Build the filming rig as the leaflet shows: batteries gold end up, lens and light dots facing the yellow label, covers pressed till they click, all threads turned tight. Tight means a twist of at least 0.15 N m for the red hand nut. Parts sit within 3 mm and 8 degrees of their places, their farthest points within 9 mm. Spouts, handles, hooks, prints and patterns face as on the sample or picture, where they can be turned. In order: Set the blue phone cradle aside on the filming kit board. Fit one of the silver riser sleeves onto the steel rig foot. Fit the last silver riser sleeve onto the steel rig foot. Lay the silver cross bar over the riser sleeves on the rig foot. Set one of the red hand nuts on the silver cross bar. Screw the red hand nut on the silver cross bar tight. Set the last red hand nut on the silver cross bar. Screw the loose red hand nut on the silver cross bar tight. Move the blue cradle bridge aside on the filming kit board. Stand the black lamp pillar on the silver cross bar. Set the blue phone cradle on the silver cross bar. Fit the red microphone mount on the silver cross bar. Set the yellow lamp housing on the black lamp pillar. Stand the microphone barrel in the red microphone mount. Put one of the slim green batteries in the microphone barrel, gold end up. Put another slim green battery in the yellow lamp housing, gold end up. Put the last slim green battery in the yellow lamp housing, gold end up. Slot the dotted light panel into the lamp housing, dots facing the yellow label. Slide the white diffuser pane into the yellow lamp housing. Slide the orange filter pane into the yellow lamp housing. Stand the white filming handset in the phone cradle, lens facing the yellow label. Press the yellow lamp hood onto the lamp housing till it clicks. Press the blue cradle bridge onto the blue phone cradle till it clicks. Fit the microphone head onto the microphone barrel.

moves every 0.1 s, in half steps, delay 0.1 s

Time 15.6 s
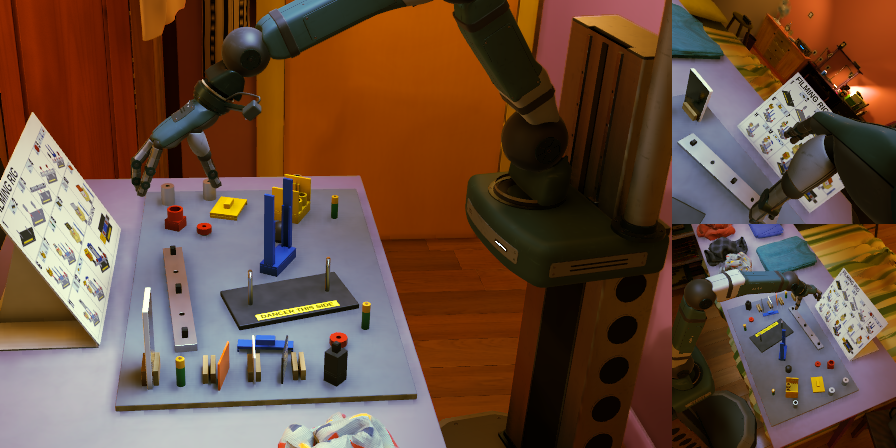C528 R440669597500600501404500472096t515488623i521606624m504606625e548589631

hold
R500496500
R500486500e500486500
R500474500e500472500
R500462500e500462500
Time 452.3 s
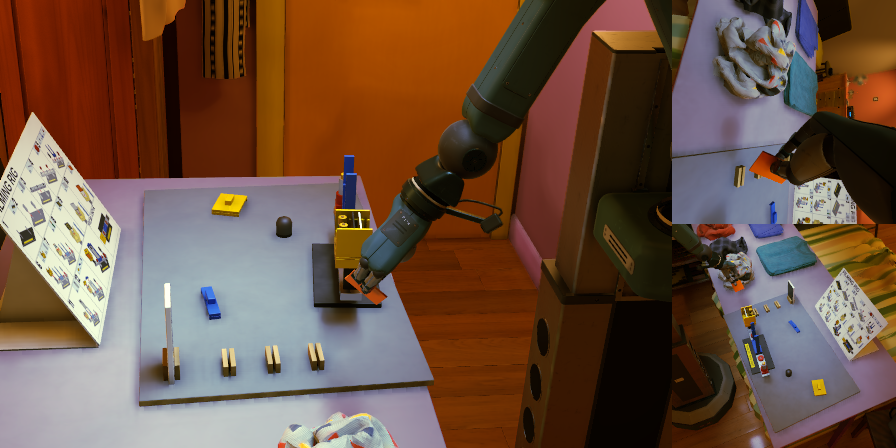C528 R514675535477587545431518430000t516540624i517553625m506545562e591548539

R509474487465544502500t503511496
R509474489463544502500
R509474489463544502500
R511476488463542502500
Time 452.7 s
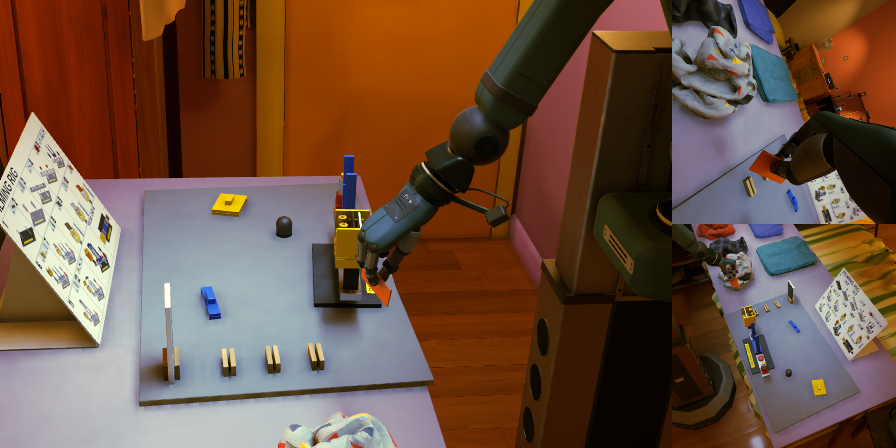C528 R517669531488596526411501454000t516540624i518553625m506545562e597545540

R511476488463542502500
R512478490463540502500
R510478491465538502500
R510480493467534501500
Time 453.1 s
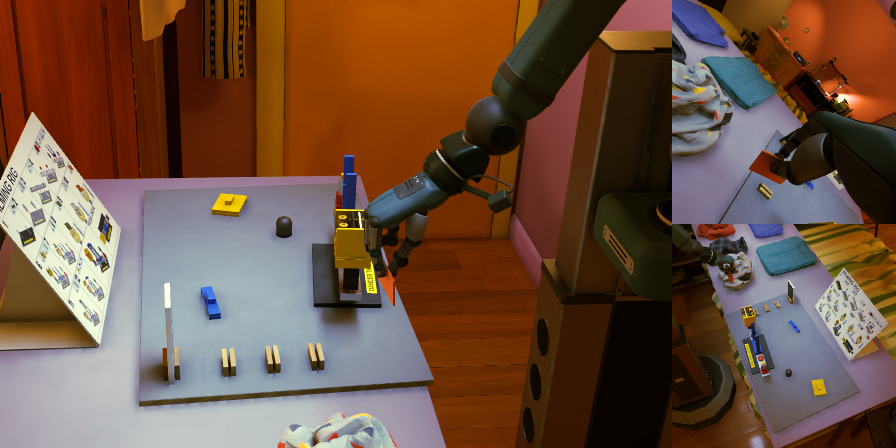C528 R519664528490599502402491485000t516540624i518553625m506545562e604543541

R508484493473528502500
R507488494479522500500
R505492496484516501500
R503494497490510501500
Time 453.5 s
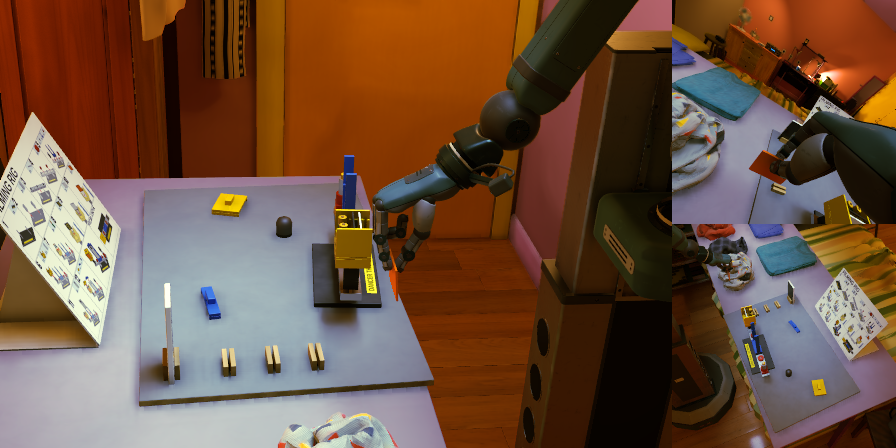C528 R521661526488598484401489508000t516540624i518553625m506545562e608542541

hold
hold
hold
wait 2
B497500500
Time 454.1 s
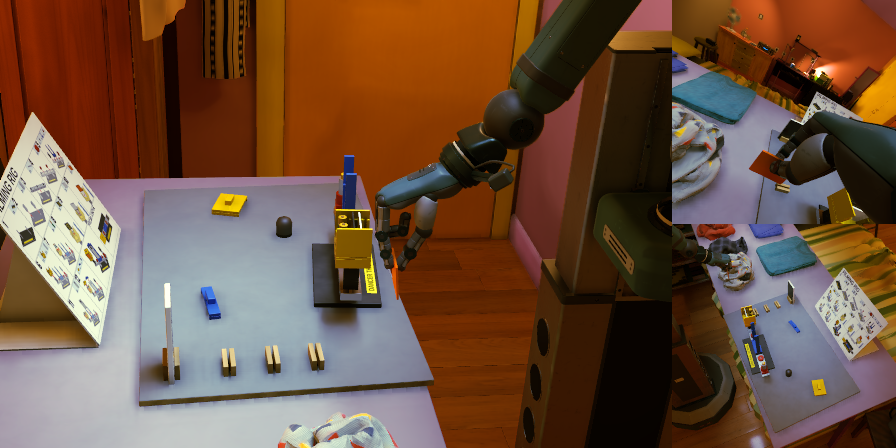C528 R521660525487597480401489513000t516540624i518553625m506545562e609542541

B487500500
B473500500
B459500500
B448500500
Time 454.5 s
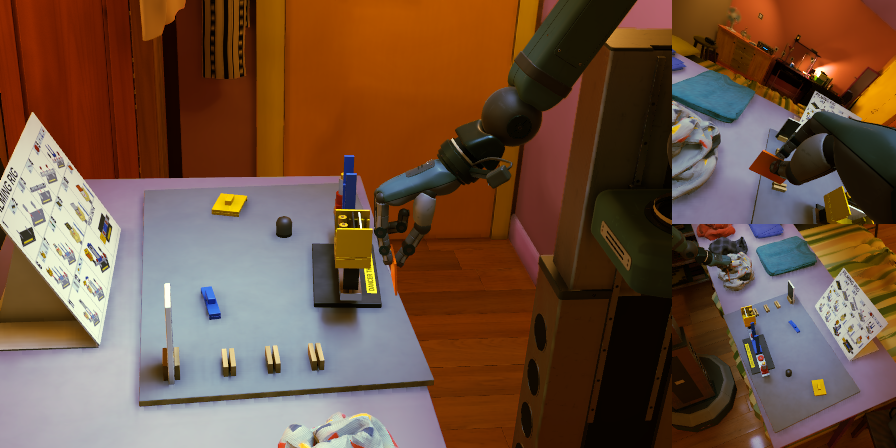C528 R521660530487597481401489513000t516540624i518553625m506545562e609542547

B442500500
B439500500
B439500500
B443500500
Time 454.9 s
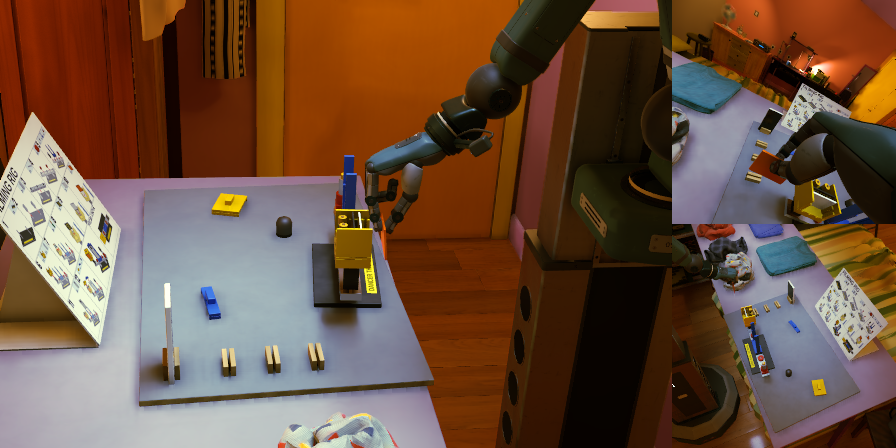C528 R518660554487597481401489513000t516540624i518553625m506545562e606542570

B452500500
B463500500
B476500500
B490500500
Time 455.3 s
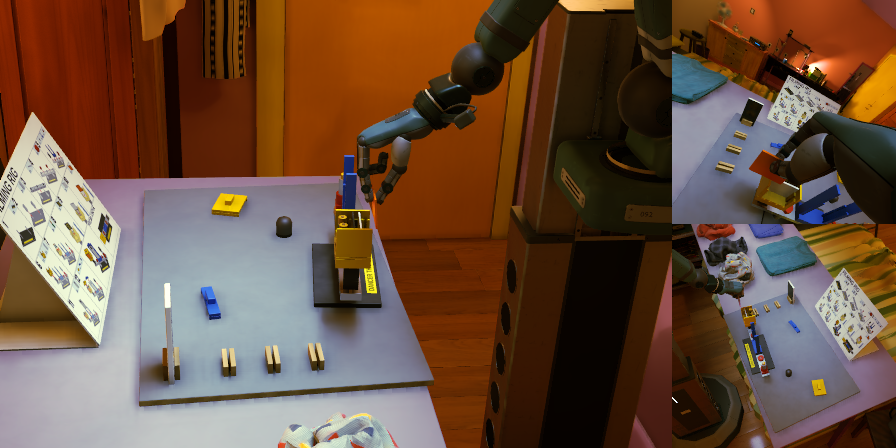C528 R516660576487597480401489513000t516540624i518553625m506545562e604542591

hold
hold
hold
hold
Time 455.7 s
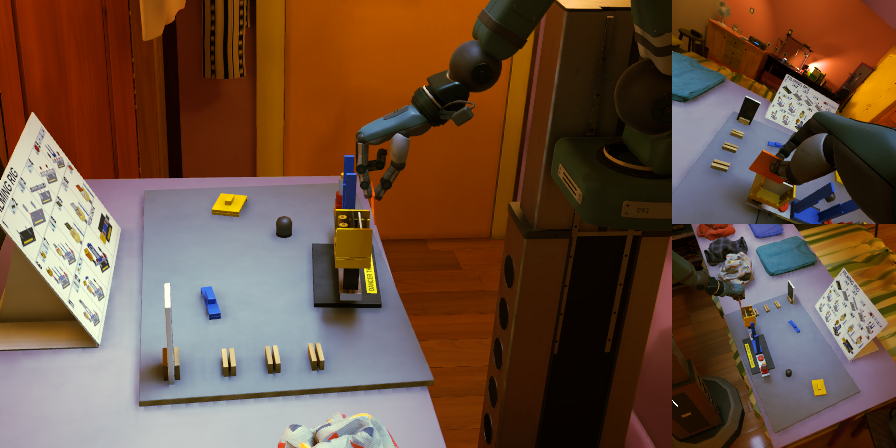C528 R516660578487597481401489513000t516540624i518553625m506545562e604542594

hold
hold
hold
hold
